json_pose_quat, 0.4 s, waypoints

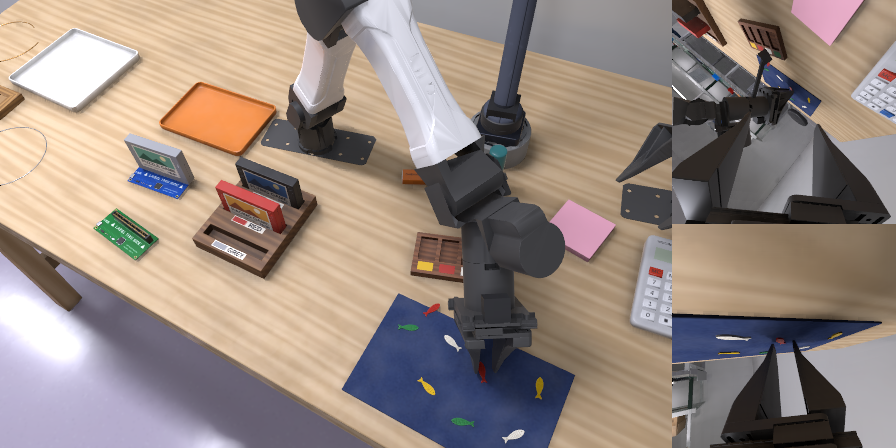R 387 56 18, 67 24 -70, -34 94 0, 21. L 179 195 147, 57 -61 -55, 33 79 -53, 75. Camera 683 38 717, -52 -28 -81, -34 94 -10
{"right": {"position": [0.387, 0.056, 0.018], "rotation": [0.383, -0.159, 0.908, 0.067], "gripper": 0.021}, "left": {"position": [0.179, 0.195, 0.147], "rotation": [0.349, 0.059, 0.878, -0.322], "gripper": 0.075}}

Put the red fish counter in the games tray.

{"right": {"position": [0.387, 0.056, 0.016], "rotation": [0.382, -0.159, 0.908, 0.065]}}
